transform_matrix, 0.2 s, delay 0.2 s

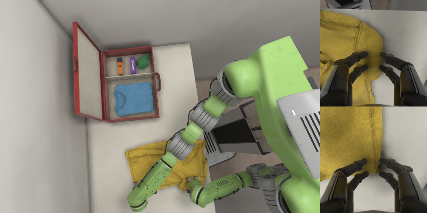R 600 94 30, 5 1 -100, 19 98 2, 26, tips 18 -21 146, 18 21 147, -18 20 147, -18 -20 147. L 317 176 33, 0 0 -100, 26 97 0, 27, tips 18 22 146, 18 -21 146, -18 -21 147, -18 21 147. Base. Camera 403 -88 1257, -6 -18 -98, -93 36 -1
right matrix: -0.980 0.189 0.053 0.600 0.190 0.982 0.014 0.094 -0.049 0.024 -0.999 0.030; gripper: 0.026; thumb: 0.018 -0.021 0.146; index: 0.018 0.021 0.147; middle: -0.018 0.020 0.147; ring: -0.018 -0.020 0.147
left matrix: -0.966 0.257 -0.003 0.317 0.257 0.966 -0.002 0.176 0.003 -0.002 -1.000 0.033; gripper: 0.027; thumb: 0.018 0.022 0.146; index: 0.018 -0.021 0.146; middle: -0.018 -0.021 0.147; ring: -0.018 0.021 0.147
base: 0.000 0.000 0.000

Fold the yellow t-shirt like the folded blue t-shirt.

right matrix: -0.981 0.189 0.053 0.599 0.190 0.982 0.015 0.092 -0.049 0.025 -0.998 0.023; thumb: 0.018 -0.021 0.147; middle: -0.018 0.021 0.147; ring: -0.018 -0.021 0.147
left matrix: -0.966 0.257 -0.003 0.316 0.257 0.966 -0.001 0.176 0.002 -0.002 -1.000 0.024; thumb: 0.018 0.022 0.147; index: 0.018 -0.021 0.147
